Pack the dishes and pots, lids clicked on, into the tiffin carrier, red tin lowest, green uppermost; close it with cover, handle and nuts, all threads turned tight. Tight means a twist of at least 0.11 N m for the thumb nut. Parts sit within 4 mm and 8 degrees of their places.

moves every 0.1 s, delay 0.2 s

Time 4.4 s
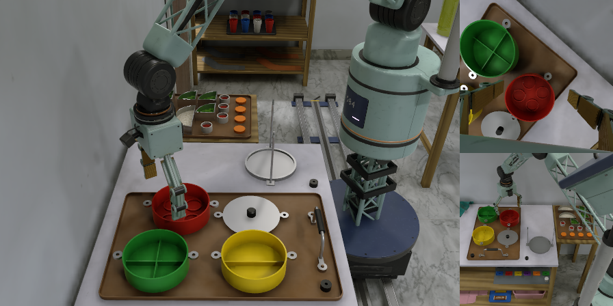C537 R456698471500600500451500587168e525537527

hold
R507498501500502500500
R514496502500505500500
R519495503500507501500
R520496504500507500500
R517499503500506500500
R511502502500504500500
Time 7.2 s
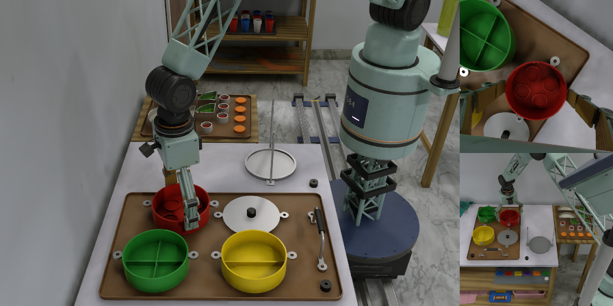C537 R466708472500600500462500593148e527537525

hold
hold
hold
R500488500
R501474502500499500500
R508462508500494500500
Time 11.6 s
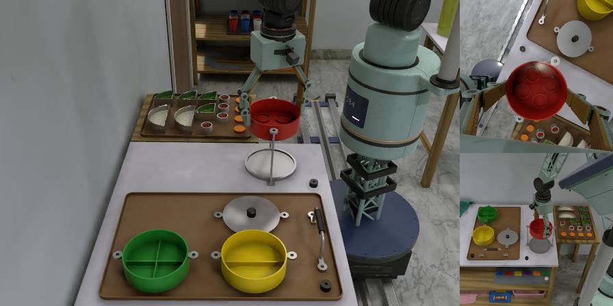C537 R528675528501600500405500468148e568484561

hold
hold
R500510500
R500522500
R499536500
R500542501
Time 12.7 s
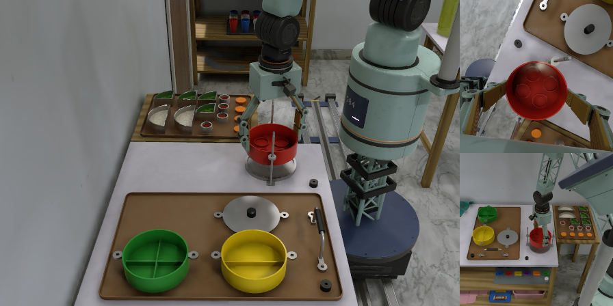C537 R528698528501600500405501468148e551499548

R500513500
R500506501
hold
hold
hold
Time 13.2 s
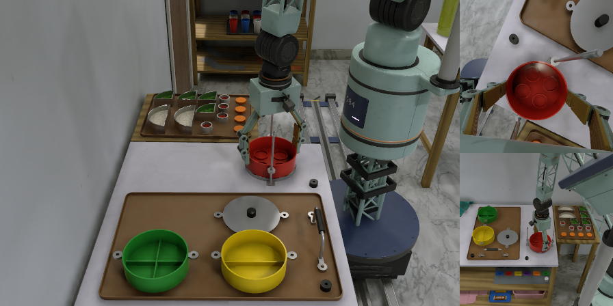C537 R528707528501600500405500468148e545507542

R500500500500500500514
hold
hold
hold
hold
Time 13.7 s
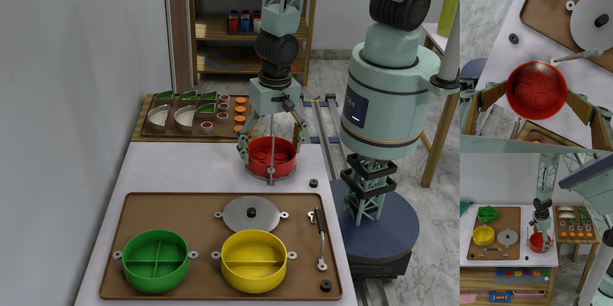C537 R528707528501600500405500468162e545507542

hold
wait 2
R500487500
R500472500
R496457501500498500500
R489451501500497500500
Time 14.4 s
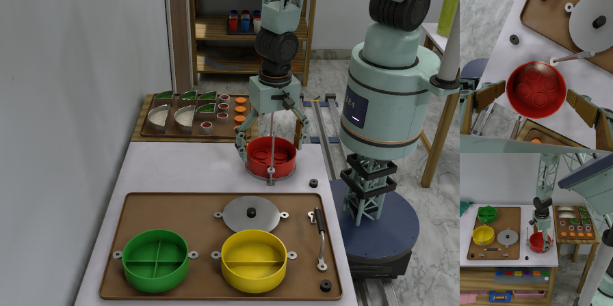C537 R528702528500600500405500468162e549502546

R485448504501496499500
R484447506501495499500
R483448508501495500500
R483450513500494500500
R481465525500491500500
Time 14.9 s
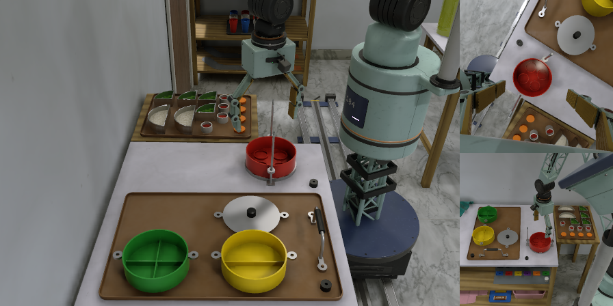C537 R522677530501600500408500461162e561488560

R479482538501488500460
R482500546501486500460
R487511549501486500460
R491523549501487501460
R494530547502487501460
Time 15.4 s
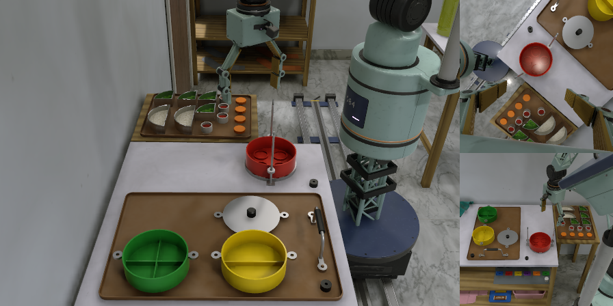C537 R513665548501600499418500443149e567480577

R496534546502488501460
R496534546502488501460
R496534546502488501460
R495535544502488501462
R494535539502489501500
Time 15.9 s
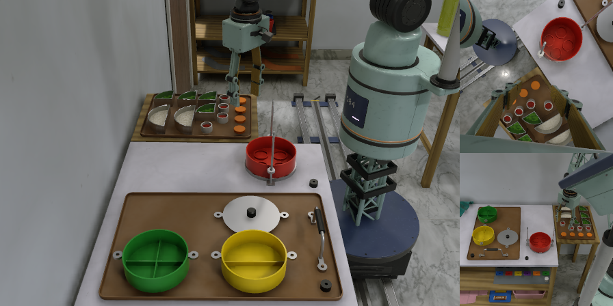C537 R509683575501600498435499424070e547488588

R494533533502491501500
R495527522502494501500
R497521513502496501500
R499513505
R500507502
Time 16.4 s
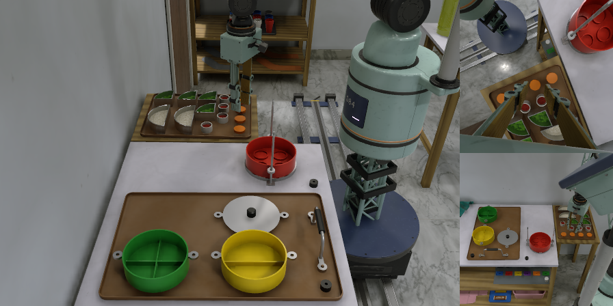C537 R506698589500600499446499416047e531498595

hold
hold
hold
hold
hold
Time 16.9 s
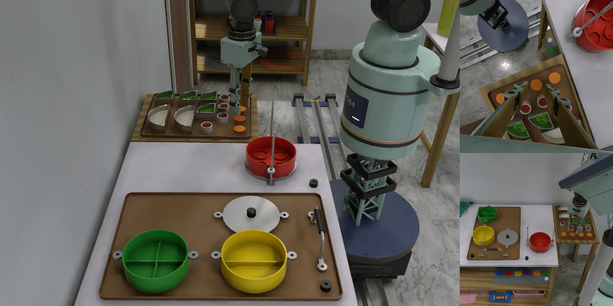C537 R506700590500600500447500415047e529500594

R500512500
R499523500
R499526500
R500519500
R500510500
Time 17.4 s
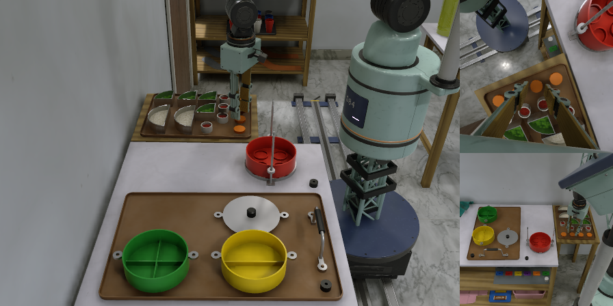C537 R506708590500600500447500416047e522506593

hold
hold
R500500500500500500481
hold
hold
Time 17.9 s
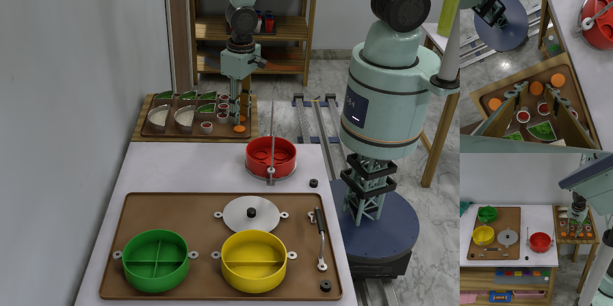C537 R506710590500600500447500415047e520508592

hold
hold
hold
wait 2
R499488500
R496475498500501500500
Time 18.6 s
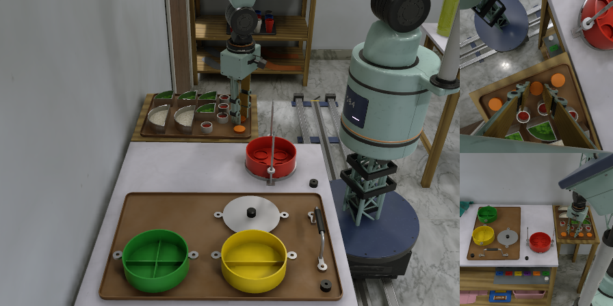C537 R506710589500600500447500415037e520508592

R485468492500505500500
R471470485500508499500
R461478480500510498500
R456486477500511500500
R456496478499511501500
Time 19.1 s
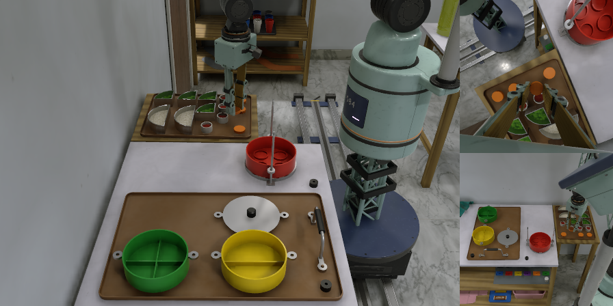C537 R498697585501600500440501420037e530499592

R462501480499510502500
R473507486499507502500
R484510491499504502500
R492509497499502502500
R498506499
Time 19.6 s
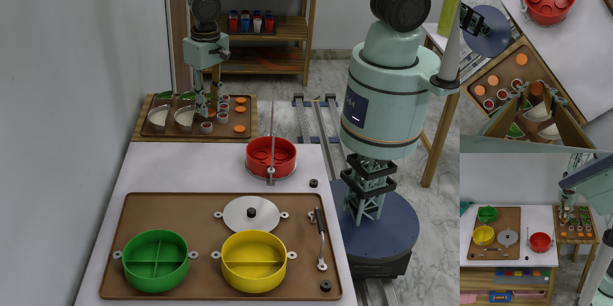C537 R479696576502600501427502431037e525505587

hold
hold
hold
hold
hold
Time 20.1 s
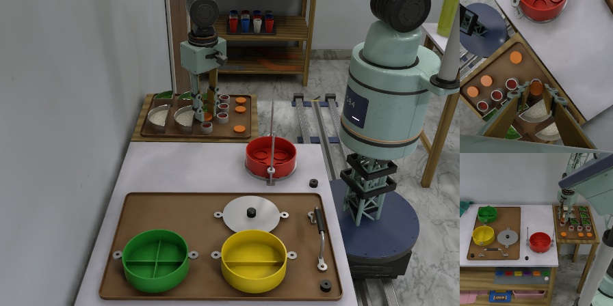C537 R478698575500600500426500432037e524506587

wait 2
R500506500
R501512501
R500514500
R501511500
R500509500
R500507500
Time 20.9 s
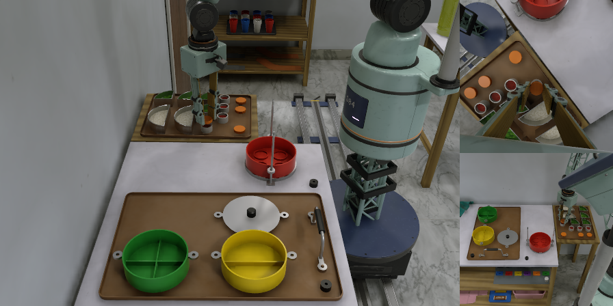C537 R478702575500600500426500432037e521508586

R500506500
R500507500
R500510500
R500512500
hold
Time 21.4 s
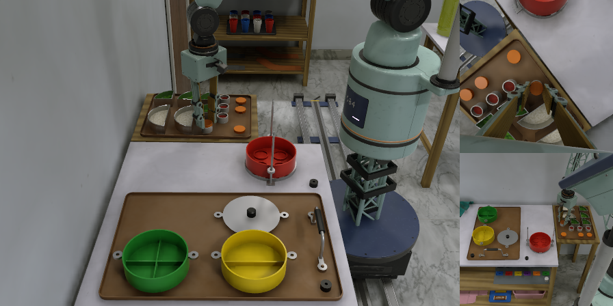C537 R478705575500600500426500432037e519511586

R500512500
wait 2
R501501500
R502489499
R509475492
R518465484
